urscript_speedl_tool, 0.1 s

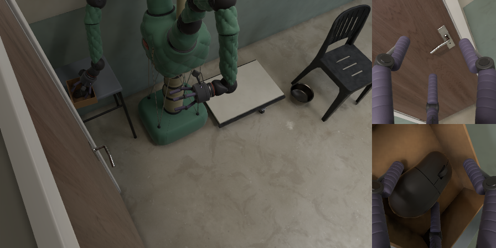R -562 1463 982, -57 78 -26, -71 -63 -31, 83. L 11 1000 641, -95 9 -31, -31 6 95, 71. Camera 2230, 5 88 47, 100 -6 0

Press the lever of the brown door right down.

speedl(in_tool([0.011, 0.068, -0.080, 0.00, 0.00, 0.00]), a=5) # right
rq_move(46) # right
speedl(in_tool([-0.069, -0.050, 0.175, 0.23, -0.35, -0.39]), a=5) # left
rq_move(78) # left
